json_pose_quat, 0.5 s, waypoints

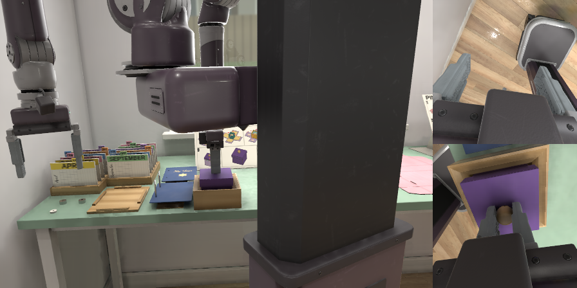R 328 -38 105, 0 0 -100, 92 -40 0, 22. L 231 381 206, 0 0 -100, 0 -100 0, 94. Base. Camera -424 314 375, 88 -42 -23, -43 -90 -3
{"right": {"position": [0.328, -0.038, 0.105], "rotation": [0.001, -0.836, -0.548, 0.001], "gripper": 0.022}, "left": {"position": [0.231, 0.381, 0.206], "rotation": [0.000, 1.000, 0.000, -0.001], "gripper": 0.094}, "base": [0.000, 0.000, 0.000]}

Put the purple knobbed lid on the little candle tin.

{"right": {"rotation": [0.000, -0.836, -0.548, 0.002], "gripper": 0.050}, "left": {"position": [0.232, 0.382, 0.206], "rotation": [-0.001, 1.000, 0.000, -0.001]}}
